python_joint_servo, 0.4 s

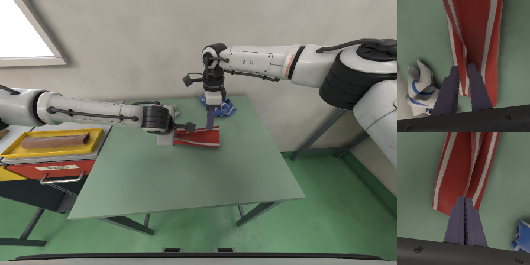R joints 99 7 -107 59 -70 85 -42, 543 -47 920, -8 0 -100, 100 1 -8, 2. L joints 93 31 -109 112 49 -71 3, 542 107 883, 58 0 -82, -82 -1 -58, 16. Torso joints 348. Base. Head 0 48. Camera 149 0 1315, 67 0 -74, 0 -100 0
right.servo_j([1.733, 0.127, -1.864, 1.036, -1.226, 1.477, -0.726])
right.gripper.move(0.002)
left.servo_j([1.631, 0.546, -1.899, 1.946, 0.861, -1.236, 0.052])
left.gripper.move(0.016)
torso.move(0.348)
base.move(0.000, 0.000, 0.000)
head.move(-0.001, 0.839)

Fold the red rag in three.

right.servo_j([1.732, 0.126, -1.864, 1.035, -1.226, 1.478, -0.726])
right.gripper.move(0.000)
left.servo_j([1.636, 0.631, -1.908, 1.958, 0.856, -1.195, -0.006])
